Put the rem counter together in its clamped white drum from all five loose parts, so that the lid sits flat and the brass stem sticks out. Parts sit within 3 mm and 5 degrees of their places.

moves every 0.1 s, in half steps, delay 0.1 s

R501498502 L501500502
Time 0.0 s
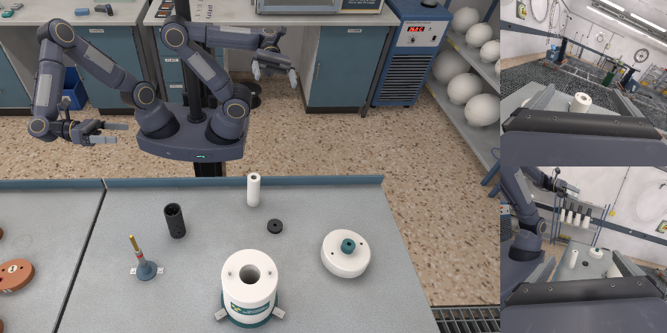C546 R405667446600507503505464407110e348620510 L524634469510507401405472489110e441621522

R501494502 L501494502
R501480502e500482500 L502480503e500482500
R502462503e500464500 L502464503e500464500
R504450502e501454502 L504452502e500454500
R504448502e502454503 L503448501e500456500
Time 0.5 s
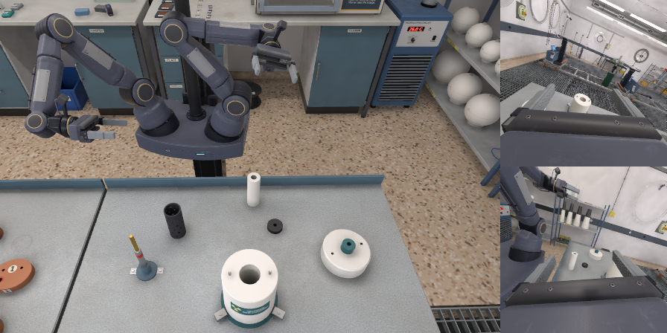C546 R405660446600507503505464407110e348613510 L524627469510507401405472489110e441615522

R501452502e501456502 L501452502e500458500
R501456502e500456500 L502456503e500458500
R501462502e499458498 L502462503e500456500
R502474503e496466493 L501476502e503460501
hold
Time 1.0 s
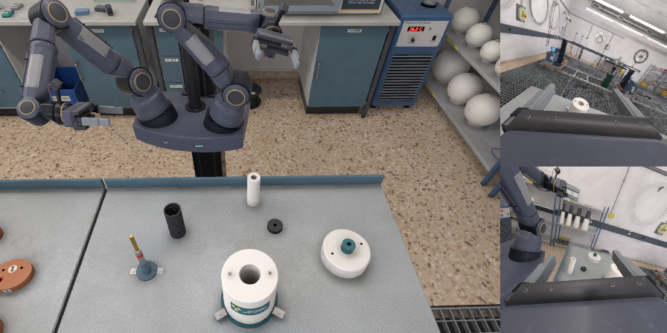C546 R405650446600507503505464407110e348602510 L524617469510507401405472489110e441604522

R501498502
L504500502
hold
hold
B502503504
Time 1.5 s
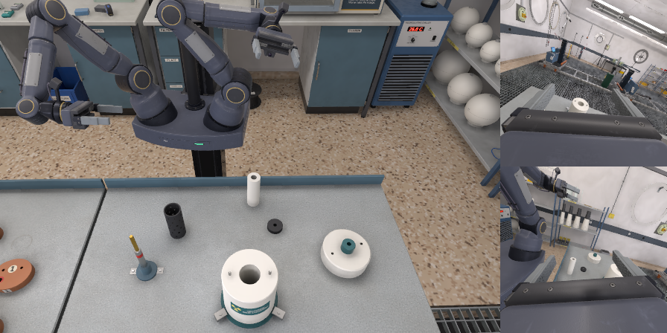C546 R405650446600507503505464407110e348602510 L524617469510507401405472489110e442603522

B506514517
B512529535
B516539546
B516538546
B512528534
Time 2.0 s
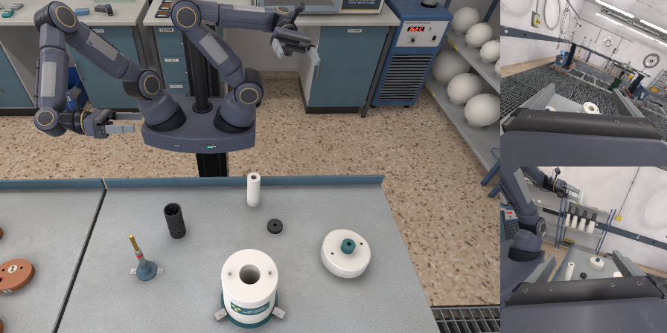C546 R432650435599507515517464408110e366602491 L548617472522508403407471477110e458602515

B506514517
hold
hold
R498500501
hold
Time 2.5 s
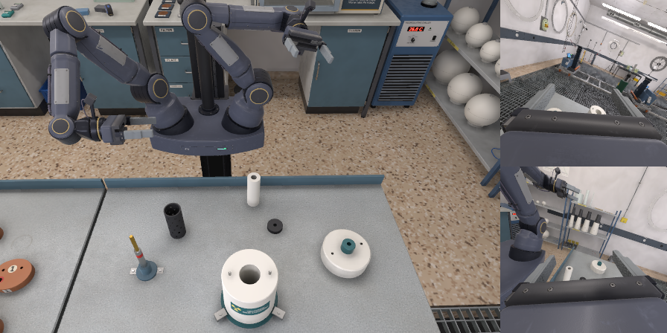C546 R436650433598507518519464409110e370602487 L550616474524507403407472475110e461603514

hold
hold
hold
R502512499502504503467 L496512500502504499460
R502528496506510506500 L490530495505510497460
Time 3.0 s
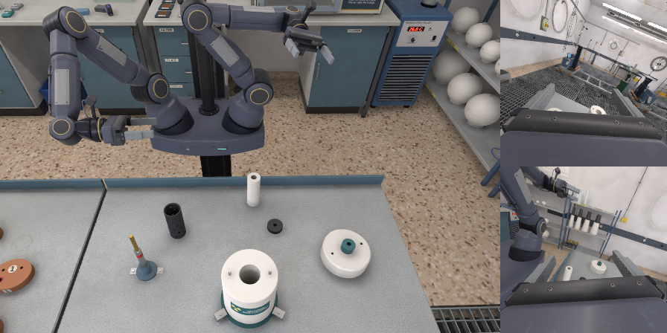C546 R437651433598508517518465408110e370602487 L551617473523508403407472475110e462603514

R505546492509518511500 L480554487509518492460
R504560488512526516500 L470572483513524487500e524482523
R504564488515528519500 L465582482517530486473e535476521
R501566487516530518500 L465586482517532486500e546472523
R501562487516530518500 L468582483517532486500e551472513
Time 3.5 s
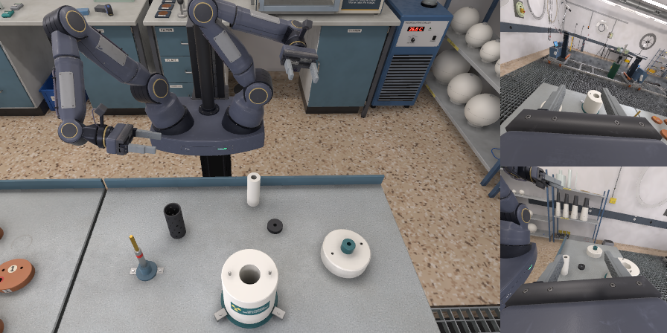C546 R437666429598519497501477403077e371601488 L543636468503518402401484494069e469598520

R501562487516530518500 L467580486519532485500e554472503
R501560487515530519500 L470578486518532484500e557474504
R500560488516530521500 L470578486516532485500e561476510
R501558490517530520500 L471576488517532486500e561478510
R501556490516528518500 L469572489519532485500e562480508
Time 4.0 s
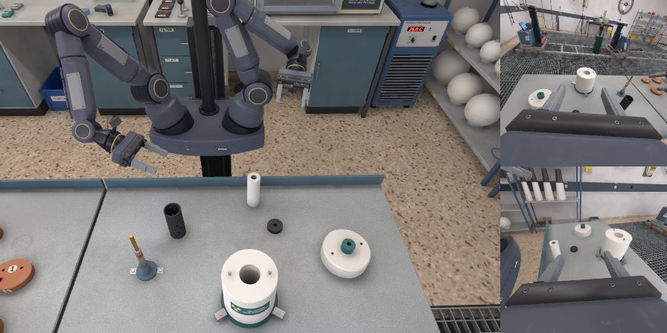C546 R437682426589538475477490403077e372600489 L534657464478534409402496522069e484591522

R498558489515530519500 L469574489519534485500e564480507
R495558489515530519500 L472574490518532484500e568484506
R496558491516530518500 L475572490516532485500e571488504
R498560489516530518500 L472572490517532486500e575490502
R499562491516528518500 L472574490519532485500e581492500
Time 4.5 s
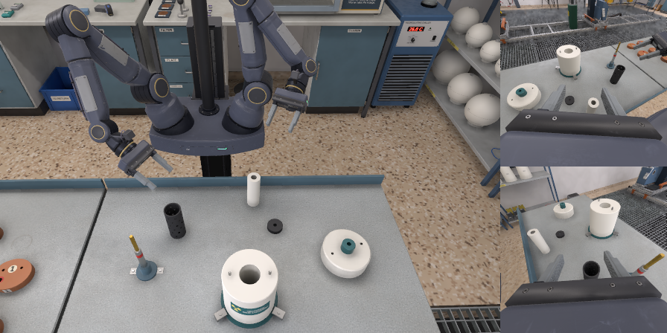C546 R436698422572556460453498412077e373601486 L526677460459552426413503550069e503587523

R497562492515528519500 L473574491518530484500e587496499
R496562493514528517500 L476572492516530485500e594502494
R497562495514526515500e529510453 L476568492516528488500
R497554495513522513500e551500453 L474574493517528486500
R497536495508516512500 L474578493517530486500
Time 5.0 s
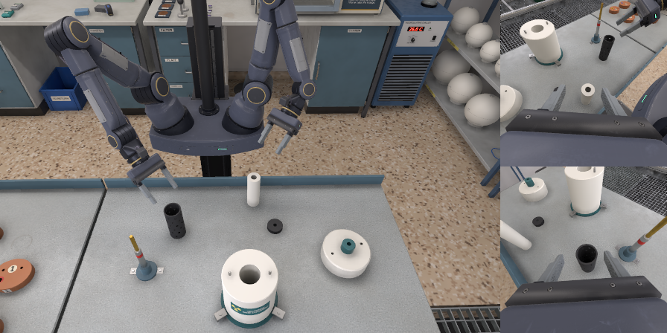C546 R436715420553571454434501425077e378605474 L519697457449569448431503572069e530588522

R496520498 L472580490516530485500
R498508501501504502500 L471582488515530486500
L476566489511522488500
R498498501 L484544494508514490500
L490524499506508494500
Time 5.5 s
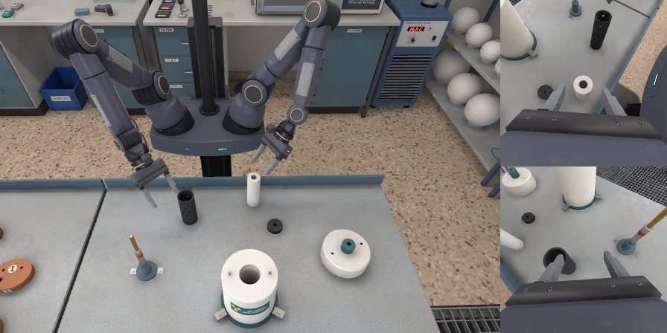C546 R436718420549573453431500428077e382604472 L513715454447579469450500586069e560602510

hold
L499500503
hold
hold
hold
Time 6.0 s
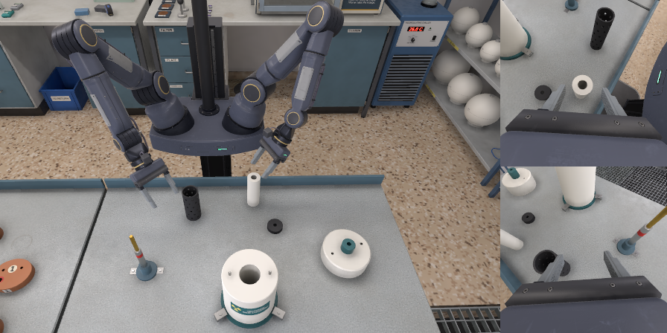C546 R435718420549573453431500428077e382604472 L512716454447580471451499587069e561603509

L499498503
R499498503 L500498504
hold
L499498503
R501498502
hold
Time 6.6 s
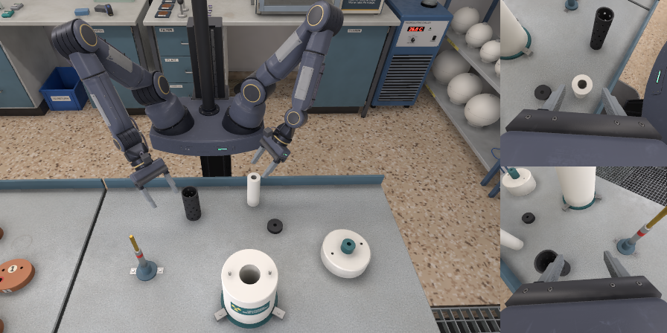C546 R435718420549573453431500428077e382604472 L512716454447580471451499587069e561603509

R502498506500498500500
R509500518501496502500
R520500535501492502500
R537500557502484503500
R546502572503478505500
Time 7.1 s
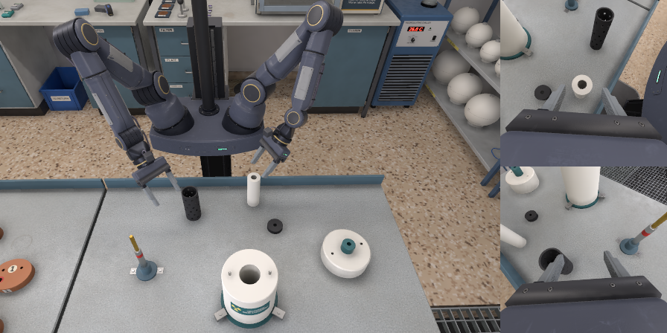C546 R438718425550574455434500425077e385603473 L512716454447580471451499587069e561603509

R550506570503478505500
R544512550504484502500
R539526520503492501500
R531536497
R525534487
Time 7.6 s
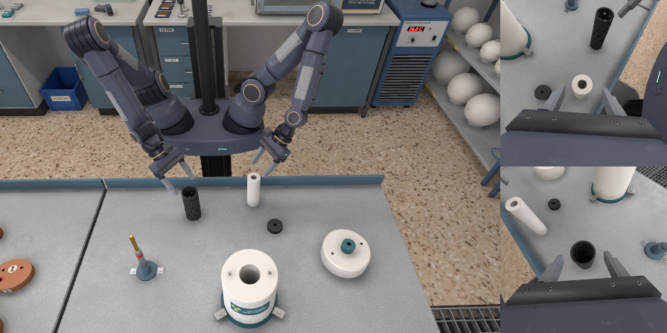C546 R450722437554577465445500417077e396604466 L512716454447580471451499587069e561603509

R517526489
R508512497 L498498504
hold
R498498501
hold
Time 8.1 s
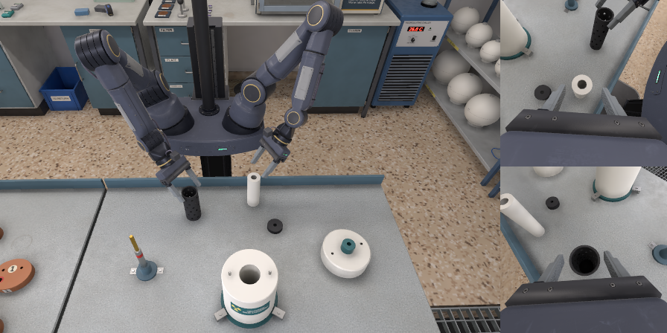C546 R453726434554577465445500417077e400606462 L512716454447580471451499587069e560602509

hold
R499498503500500500460
R499498503500500500460
R499498503500500500460
R498498501500500500460
R498500501500500500490
R498500501498500501490
